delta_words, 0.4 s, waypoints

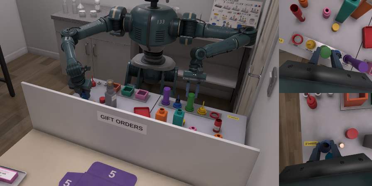R -272 756 1098, 8 93 36, 98 0 -22, 31. L 282 699 1036, -8 92 -38, -97 0 22, 34. Base. Camera 795, 1 56 83, 100 -3 0

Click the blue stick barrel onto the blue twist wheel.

R near 1 close 10 L right 1 down 5 tipaway 1 close 10 B500500500
